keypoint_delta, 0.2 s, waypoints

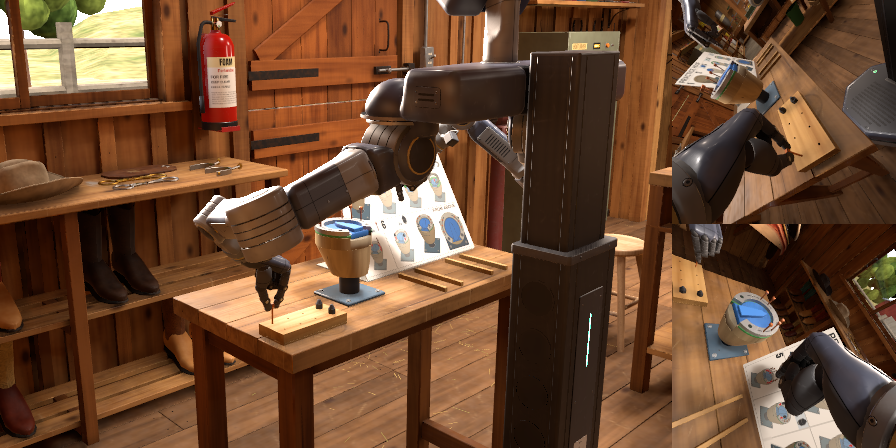R 155 381 1731, -9 99 10, -99 -10 4, 0, tips 21 44 80, 18 48 125, 7 44 74, -10 40 66, -22 39 60. L -132 527 1403, -5 99 15, -74 7 -67, 0, tips 15 -37 125, 16 -55 126, 7 -45 65, -10 -42 58, -22 -41 52. Base. Camera 1394, 0 25 97, 100 1 0

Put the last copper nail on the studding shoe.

R500500500t500500500i500500500m500500500r500500500l500500500 L500459500t501491497i501508497m500500500r500500500l500500500 B500500500
